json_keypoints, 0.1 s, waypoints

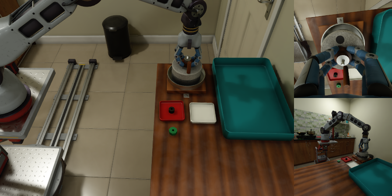R 940 261 934, 0 0 -100, 100 -8 0, 17, tips 19 -16 145, 18 17 145, -18 19 145, -18 -20 145. Camera 855 -561 1624, -8 66 -75, 100 7 -5
{"arm": {"points": [940.5, 261.7, 1053.9, 921.6, 262.8, 933.9, 958.9, 259.9, 933.8], "thumb": [19.1, -16.5, 144.6], "index": [18.4, 17.0, 144.8], "middle": [-18.4, 19.4, 145.3], "ring": [-18.4, -19.9, 145.4]}}

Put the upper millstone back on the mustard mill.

{"arm": {"points": [939.7, 261.1, 1050.2, 930.1, 261.3, 930.2, 950.0, 259.7, 930.2], "thumb": [18.1, -4.4, 139.6], "index": [20.4, -3.9, 134.8], "middle": [-16.4, -3.6, 135.2], "ring": [-16.4, 4.1, 134.3]}}
